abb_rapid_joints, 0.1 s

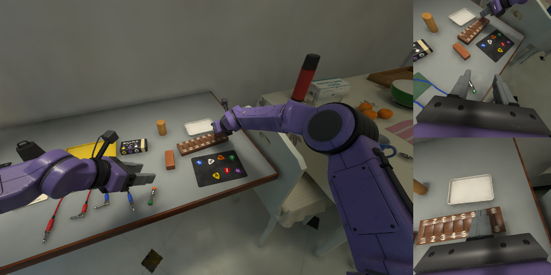R joints 115 12 26 65 127 18 13, 760 -172 64, 66 17 -73, 26 -97 0, 0. L joints 134 61 48 129 86 36 6, 485 108 162, 44 -57 -70, -76 -65 4, 50. Torso joints 606. Camera 133 -15 590, 74 -13 -66, -17 -98 0
T_ROB_R: MoveAbsJ [114.6,12.2,25.5,65.0,127.4,17.8,13.3], vmax, fine, tool0;
T_ROB_R: g_MoveTo 0.0;
T_ROB_L: MoveAbsJ [133.9,61.4,48.1,129.1,86.1,36.2,6.2], vmax, fine, tool0;
T_ROB_L: g_MoveTo 50.2;
Set_torso [606.4];

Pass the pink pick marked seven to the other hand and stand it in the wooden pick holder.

T_ROB_R: MoveAbsJ [114.5,11.9,25.3,65.1,127.3,17.4,13.7], vmax, fine, tool0;
T_ROB_R: g_MoveTo 0.1;
